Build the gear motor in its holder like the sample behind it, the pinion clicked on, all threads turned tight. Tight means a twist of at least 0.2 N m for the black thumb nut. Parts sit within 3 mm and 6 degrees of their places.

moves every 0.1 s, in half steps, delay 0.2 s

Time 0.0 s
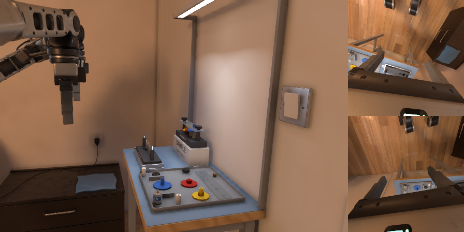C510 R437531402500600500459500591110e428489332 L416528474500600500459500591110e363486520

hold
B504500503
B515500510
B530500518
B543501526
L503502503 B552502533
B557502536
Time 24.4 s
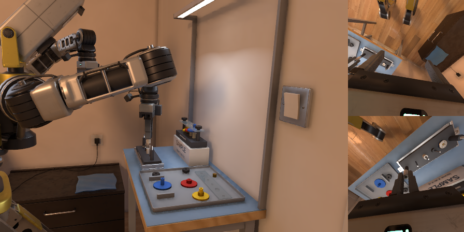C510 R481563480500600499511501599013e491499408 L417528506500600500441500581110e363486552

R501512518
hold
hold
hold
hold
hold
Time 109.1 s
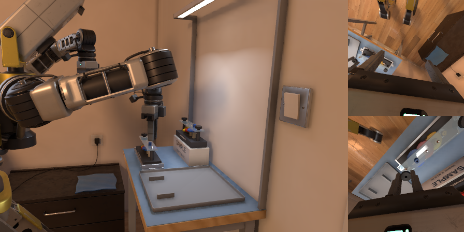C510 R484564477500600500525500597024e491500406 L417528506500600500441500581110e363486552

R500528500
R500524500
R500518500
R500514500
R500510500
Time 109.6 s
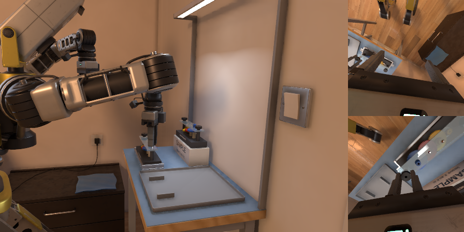C510 R484570477500600500525500597024e492503406 L417528506500600500441500581110e363486552

hold
hold
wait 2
R500502500500544500500
R500502500500586500500e497488503
R500502500500600500500
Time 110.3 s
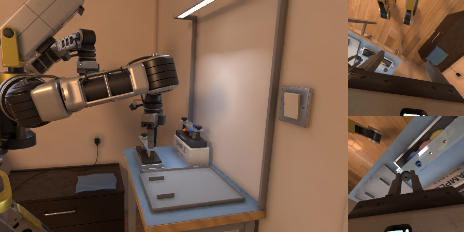C510 R484571477500600500529500596024e492503407 L417528506500600500441500581110e363486552

R500502500500602500500
R500502500500602500500
R500502500500602500500e494484502
R500502500500604500500
R500502500500604500500
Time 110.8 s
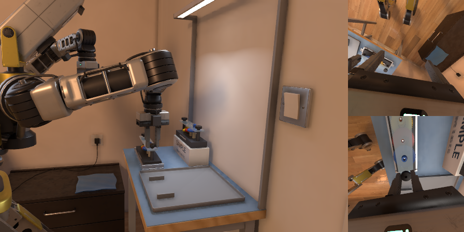C510 R484571477500600500595500532024e491501407 L417528506500600500441500581110e363486552

R500502500500602500500e495486503
R500502500500602500500
R500502500500602500500
R500502500500602500500e491480504
R500502500500602500500
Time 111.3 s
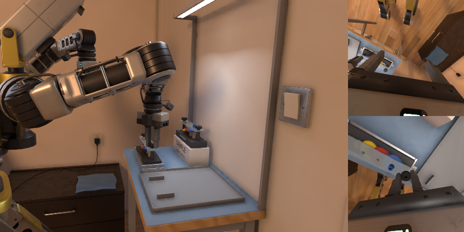C510 R484571477500600500579500439024e490496408 L417528506500600500441500581110e363486552

R500502500500602500500
R500502500500604500500
R500502500500604500500e489478507
R500502500500602500500
R500502500500602500500e495490503
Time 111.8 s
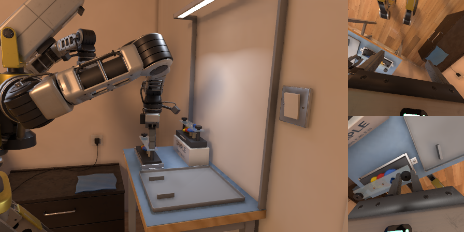C510 R484571477500600500493500400024e487492410 L417528506500600500441500581110e363486552

R500502500500602500500e500500500
R500502500500594500510
R500502500500558500509
R500502500500522500500
hold
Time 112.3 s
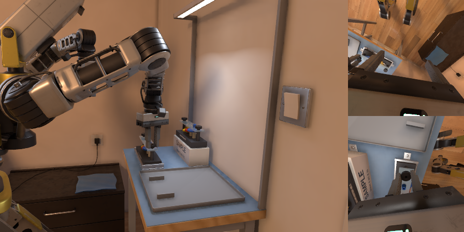C510 R484571477500600500417500444024e486488411 L417528506500600500441500581110e363486552

hold
hold
R500500500500490500500
R500500500500454500500
R500500500500416500500
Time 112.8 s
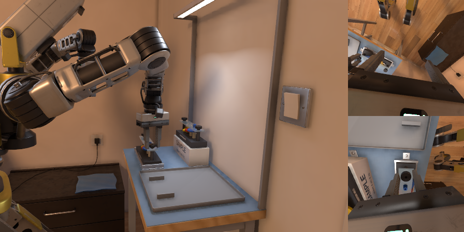C510 R484572477500600500415500447033e485488411 L417528506500600500441500581110e363486552

R500498500500400500500
R500498500500398500500
R500500500500396500500
R500500500502396499500e507514494
R500500500500396500500
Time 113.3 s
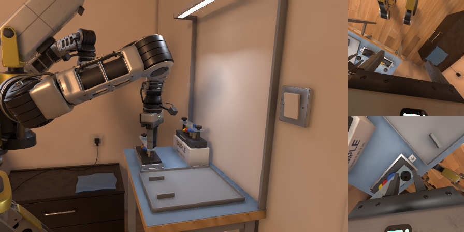C510 R484571477500600500481500402033e488493409 L417528506500600500441500581110e363486552

R500500500500396500500
R500500500500398500500
R500500500500398500500
R500500500500396500500e505514497
R500500500500396500500
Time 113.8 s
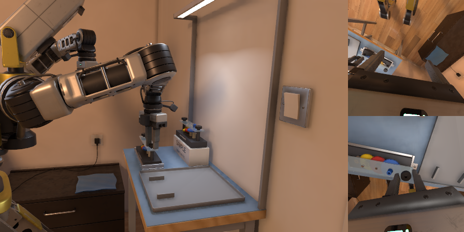C510 R484571477500600500571500430033e490497408 L417528506500600500441500581110e363486552

R500500500500396500500
R500502500500396500500e503510497
R501500502500396500500
R500500500500396500500
R500500500500396500500
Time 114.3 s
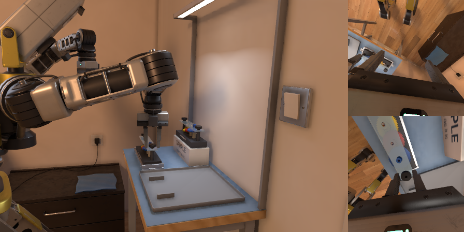C510 R484571477500600500598500521033e491501407 L417528506500600500441500581110e363486552

R500500500500398500500
R500500500500398500500e502506499
R500500500500396500500
R500498500500396500500
R500500500498396501500
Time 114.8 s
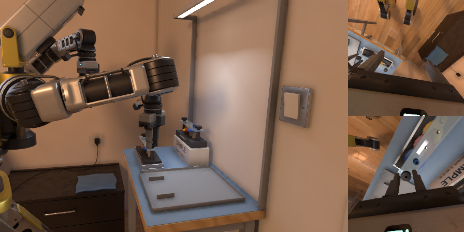C510 R484571477500600500536500593033e492504406 L417528506500600500441500581110e363486552

R500500500498396501500
R500500500500396500500e501504502
R500500500500396500500
R500500500500396500500
R500500500500398500500
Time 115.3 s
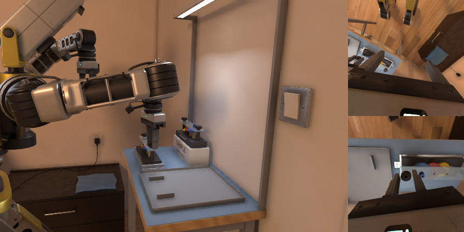C510 R484571477500600500442500581033e493507406 L417528506500600500441500581110e363486552

R500500500500404500500
R500500500500440500500
R500500500500480500500
R500500500
R500500500500500500467
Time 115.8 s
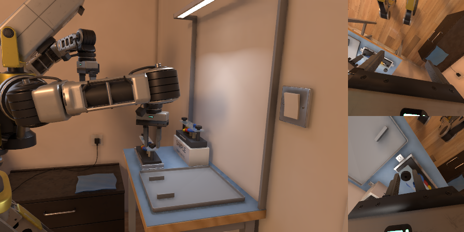C510 R484571477500600500402500519033e494510406 L417528506500600500441500581110e363486552

hold
hold
hold
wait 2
R500500500500544500500e498490501
R500500500500588500500
